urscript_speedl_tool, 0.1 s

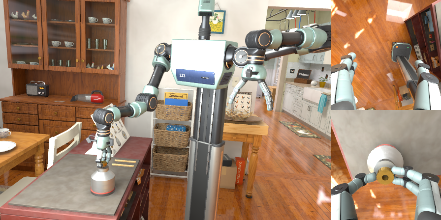R -262 526 1129, 0 100 0, 12 0 99, 28, tips 0 -26 130, 12 19 132, -12 19 131. L 332 167 966, 0 100 0, -82 0 58, 126, tips 0 75 145, 12 -74 147, -12 -74 147. Base. Camera 667, 1 21 98, 100 -5 0

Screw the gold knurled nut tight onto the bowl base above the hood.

speedl(in_tool([0.000, 0.000, 0.000, 0.00, -0.01, -2.06]), a=5) # right
rq_move(185) # right
set_thumb([0.000, 0.000, 0.000]) # right
set_index([0.000, 0.011, 0.002]) # right
set_middle([0.000, 0.000, 0.000]) # right
speedl(in_tool([0.000, 0.000, 0.000, 0.00, 0.00, 0.00]), a=5) # left
rq_move(0) # left
set_thumb([0.000, 0.000, 0.000]) # left
set_index([0.000, 0.000, 0.000]) # left
set_middle([0.000, 0.000, 0.000]) # left
set_base([0.000, 0.000, 0.00])
